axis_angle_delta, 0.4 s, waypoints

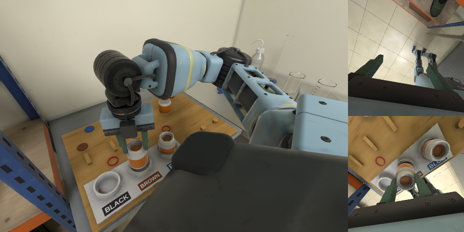R 381 -245 118, -1 0 -100, -70 -71 0, 44. L 261 345 294, 0 0 -100, 0 -100 0, 110. Base. Head -56 40. Camera 141 -71 454, 43 -64 -64, -83 -55 0

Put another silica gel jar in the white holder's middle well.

right position: -0.1 -0.1 -2.8; gripper: 3.8
left position: 0.0 0.0 0.0
base: 0.0 0.0 0.0
